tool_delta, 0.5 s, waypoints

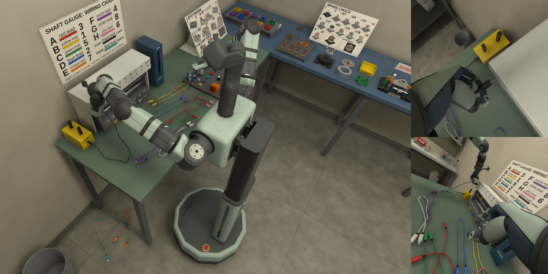R 18 1005 1190, -25 91 -33, -92 -33 -21, 14, tips 13 21 105, 13 58 105, 6 36 62, -8 34 55. L -440 1028 948, 9 72 68, 38 -66 65, 3, tips 16 -28 90, 16 -49 92, 5 -38 53, -8 -36 47. Base. Camera 2106, 7 79 62, 100 -8 0

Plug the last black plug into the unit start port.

R501500500500500500501t500500500i500501500m500500499r500500500 L507501501500500500497t502485492i502515490m500500500r500500500 B500500500
